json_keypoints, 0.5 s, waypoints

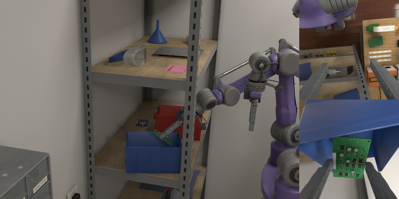R 503 155 141, 70 16 -70, -6 98 17, 63. L 151 199 259, 0 0 -100, 0 100 0, 80. Camera 205 1534 796, 24 -91 -33, -96 -26 2
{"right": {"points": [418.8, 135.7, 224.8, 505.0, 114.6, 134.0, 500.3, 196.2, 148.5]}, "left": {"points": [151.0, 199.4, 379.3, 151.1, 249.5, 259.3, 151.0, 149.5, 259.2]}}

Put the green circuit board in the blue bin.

{"right": {"points": [451.5, 154.4, 171.4, 512.4, 133.9, 63.5, 498.1, 206.4, 67.0]}, "left": {"points": [150.9, 199.2, 379.3, 151.0, 249.3, 259.3, 150.9, 149.3, 259.2]}}
